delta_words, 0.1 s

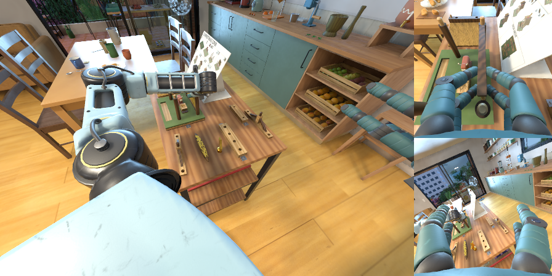R 291 151 178, -9 7 99, 92 38 5, 112, tips 19 -66 131, 19 66 131, -19 66 131, -19 -66 131. L -65 399 638, -30 61 73, 93 2 37, 8, tips 18 10 131, 19 -14 130, -19 -11 130, -19 10 130. Base. Head 49 50. Camera 537, 0 77 64, 100 0 0

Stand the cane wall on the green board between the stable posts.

R right 0 tipaway 0 L down 6 near 1 tipaway 0 close 8t500488495i500519491m500518491r500484492 B500500500
